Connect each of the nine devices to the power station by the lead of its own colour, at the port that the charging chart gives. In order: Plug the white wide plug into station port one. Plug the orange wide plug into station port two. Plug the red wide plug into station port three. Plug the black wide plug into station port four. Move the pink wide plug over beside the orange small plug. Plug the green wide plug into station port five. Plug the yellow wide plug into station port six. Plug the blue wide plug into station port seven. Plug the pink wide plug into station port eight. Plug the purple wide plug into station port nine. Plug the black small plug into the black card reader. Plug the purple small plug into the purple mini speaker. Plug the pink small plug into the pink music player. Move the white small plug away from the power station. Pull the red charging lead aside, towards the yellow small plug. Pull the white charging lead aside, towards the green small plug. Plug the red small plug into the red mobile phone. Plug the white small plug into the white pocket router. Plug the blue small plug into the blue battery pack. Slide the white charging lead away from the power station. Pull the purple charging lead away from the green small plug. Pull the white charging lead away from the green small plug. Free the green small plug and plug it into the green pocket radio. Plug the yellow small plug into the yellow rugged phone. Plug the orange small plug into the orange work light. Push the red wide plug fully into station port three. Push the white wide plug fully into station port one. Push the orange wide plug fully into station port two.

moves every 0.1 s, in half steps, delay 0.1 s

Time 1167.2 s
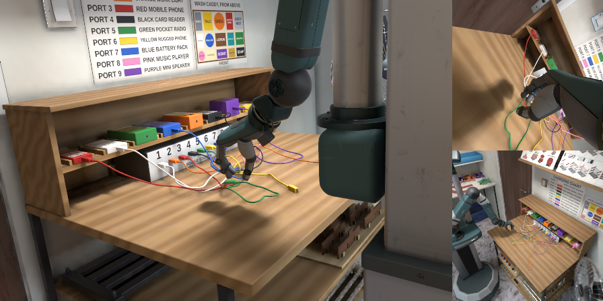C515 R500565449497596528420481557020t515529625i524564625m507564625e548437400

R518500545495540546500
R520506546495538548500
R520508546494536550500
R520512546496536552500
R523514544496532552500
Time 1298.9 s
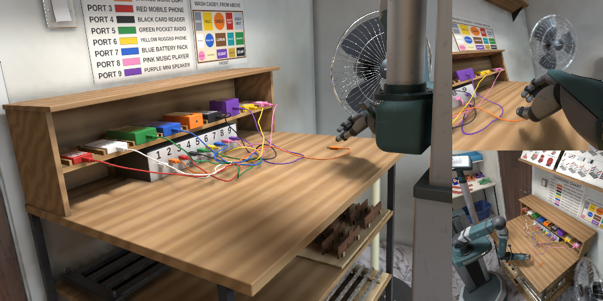C515 R572565511432552551544474586021t515528624i524565625m506565626e595459467

hold
hold
hold
hold
R509506514502502499500
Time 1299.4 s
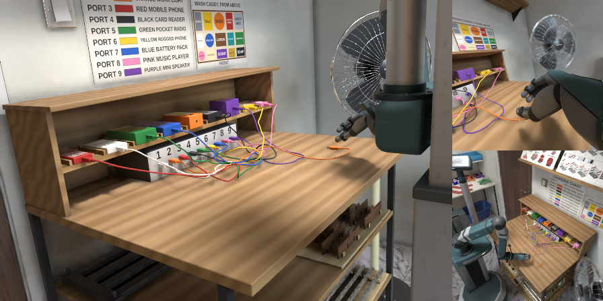C515 R572565512432552551544474586021t515528624i524565625m506565626e595459467

R520510529507504496500
R533518551510508492500
R543524563513510489500
R550526569515510487500
R552524568515510487500
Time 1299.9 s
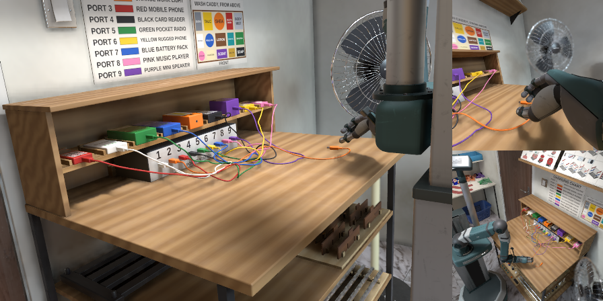C515 R580569523438552559547464581021t515528624i524565625m506565626e601467472

R545520556512510491500
R532514538508506494500
R520506521503504495500
hold
hold
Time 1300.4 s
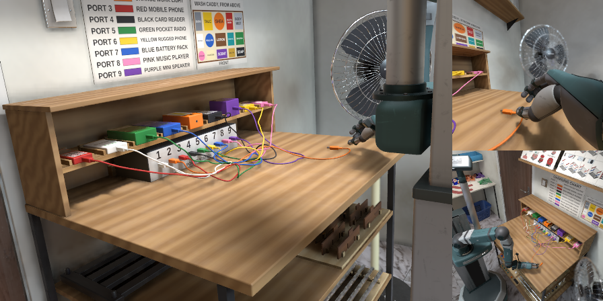C515 R588573534445551566548455575021t515528624i524565625m506565626e605473475

hold
hold
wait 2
R490504508502498500500
R479510518502496500500
R468518530500494500500
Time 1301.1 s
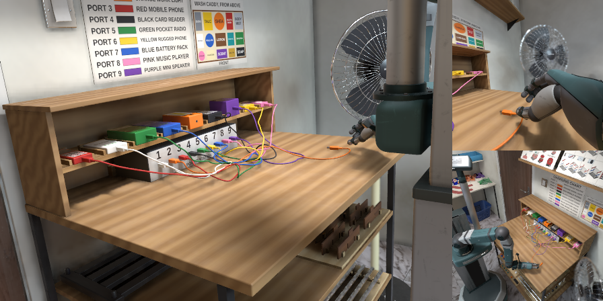C515 R586574536445551566548454575021t515528624i524565625m506565626e605474475

R465522535498494500500
R468522532500496500500
R476522523500496500500
R484518515
R492512508t500505500i500496501m500496500
